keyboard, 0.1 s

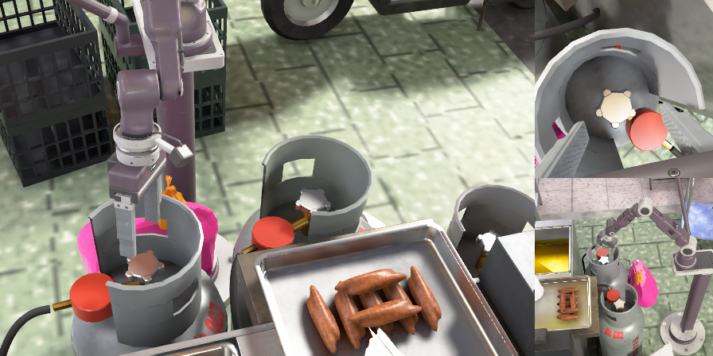R -154 863 709, -1 97 -22, -27 -22 -94, 86. Camera 948, 4 71 70, 100 -6 0

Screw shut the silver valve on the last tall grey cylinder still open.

> d1 f20 s1 i3
